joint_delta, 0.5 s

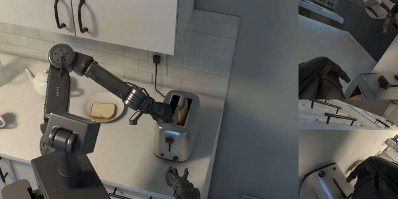R joints 50 37 -68 113 -107 36 62, 484 53 1054, 75 62 -23, -65 62 -43, 25, tips 12 13 105, 13 65 105, 6 37 62, -9 34 56, -18 33 50. L joints -31 129 36 128 71 -43 31, 496 207 1188, 30 32 -90, -74 67 0, 25, tips 12 -13 105, 13 -66 105, 5 -37 62, -8 -33 55, -18 -33 50. Torso joints 818. Camera -126 -798 2490, 34 62 -71, 88 -48 1

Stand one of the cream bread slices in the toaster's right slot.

done
